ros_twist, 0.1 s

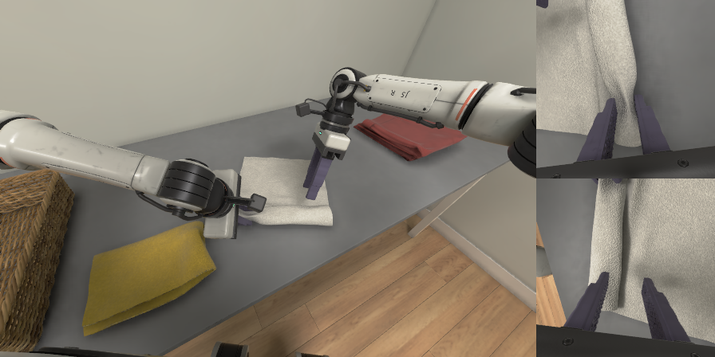R 503 -71 841, -32 19 -93, 95 6 -31, 47. L 426 91 803, 41 -18 -89, -91 -6 -41, 26. Base. Head 6 46. Camera 150 8 1235, 69 7 -72, 10 -100 0

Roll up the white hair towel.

right_twist: {linear: {x: 0.000, y: 0.000, z: 0.000}, angular: {x: 0.00, y: 0.00, z: 0.00}}
right_gripper: {position: 0.047}
left_twist: {linear: {x: 0.000, y: 0.000, z: 0.000}, angular: {x: 0.00, y: 0.00, z: 0.00}}
left_gripper: {position: 0.016}
cmd_vel: {linear: {x: 0.000, y: 0.000}, angular: {z: 0.00}}
head: {pan: 0.00, tilt: 0.00}
